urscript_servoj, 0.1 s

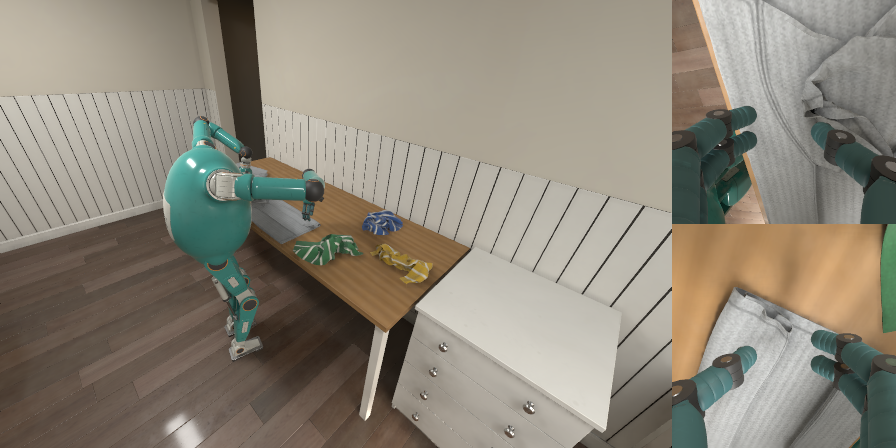R joints 84 49 -79 102 85 -81 -150, 437 -118 888, -1 -1 -100, -76 -65 1, 44, tips 0 -31 145, 12 30 147, -12 30 147. L joints 65 104 -80 138 -86 69 47, 219 350 897, -20 -5 -98, 98 0 -20, 44, tips 0 31 145, 12 -30 147, -12 -30 147. Torso joints 485. Base. Camera -194 -1309 1666, 48 70 -52, 84 -54 5
servoj([1.4633, 0.8493, -1.3802, 1.7800, 1.4922, -1.4075, -2.6129]) # right
rq_move(167) # right
set_thumb([0.000, -0.031, 0.145]) # right
set_index([0.012, 0.030, 0.147]) # right
set_middle([-0.012, 0.030, 0.147]) # right
servoj([1.1430, 1.8153, -1.4009, 2.4107, -1.4924, 1.1962, 0.8248]) # left
rq_move(166) # left
set_thumb([0.000, 0.031, 0.145]) # left
set_index([0.012, -0.030, 0.147]) # left
set_middle([-0.012, -0.030, 0.147]) # left
set_torso([0.485])
set_base([0.000, 0.000, 0.0000])

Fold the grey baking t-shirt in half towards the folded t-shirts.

set_index([0.012, 0.029, 0.147]) # right
set_middle([-0.012, 0.029, 0.147]) # right
servoj([1.1438, 1.7919, -1.3945, 2.3465, -1.4423, 1.1901, 0.8625]) # left
rq_move(155) # left
set_thumb([0.000, 0.034, 0.145]) # left
set_index([0.012, -0.033, 0.147]) # left
set_middle([-0.012, -0.033, 0.147]) # left
